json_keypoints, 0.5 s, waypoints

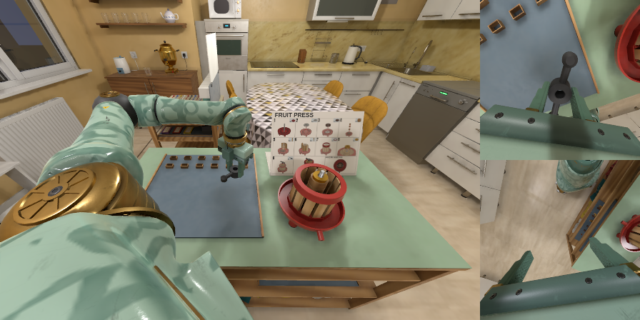R 390 -270 378, 0 0 -100, 0 100 0, 110. L 384 390 171, -1 1 -100, 19 -98 -1, 40. Base. Head 50 40. Camera 133 66 564, 49 59 -64, 76 -64 0
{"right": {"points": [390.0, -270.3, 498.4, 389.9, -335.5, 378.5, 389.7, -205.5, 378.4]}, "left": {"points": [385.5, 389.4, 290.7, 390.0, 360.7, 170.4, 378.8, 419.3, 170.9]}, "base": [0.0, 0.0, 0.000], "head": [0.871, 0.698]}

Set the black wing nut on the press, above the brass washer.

{"right": {"points": [390.0, -271.0, 498.3, 389.8, -335.9, 378.3, 389.7, -205.9, 378.4]}, "left": {"points": [517.1, 254.5, 355.2, 511.5, 230.0, 235.3, 522.3, 278.1, 235.1]}}
